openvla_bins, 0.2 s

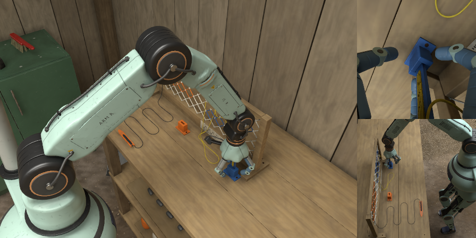R 186 175 1120, 4 73 69, 80 -43 42, 60, tips 0 -38 140, 33 19 139, -33 19 139. Base. Camera 1742, -1 -74 -68

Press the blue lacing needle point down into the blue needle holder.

127 129 129 128 128 128 109 128 128 128 128 128 128 128 128 128 128 128 128
